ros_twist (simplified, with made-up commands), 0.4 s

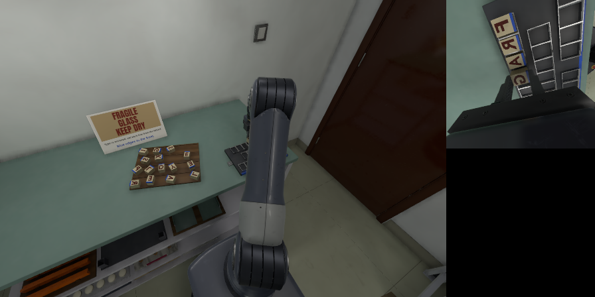R 527 -297 907, 0 0 -100, -100 1 0, 34. Base. Head -26 47. Camera 13 117 1522, 61 -31 -73, -45 -90 0

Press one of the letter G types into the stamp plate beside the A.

twist: {linear: {x: -0.001, y: 0.001, z: -0.049}, angular: {x: 0.00, y: 0.00, z: 0.00}}
gripper: {position: 0.024}
cmd_vel: {linear: {x: 0.000, y: 0.000}, angular: {z: 0.000}}
head: {pan: 0.00, tilt: 0.00}
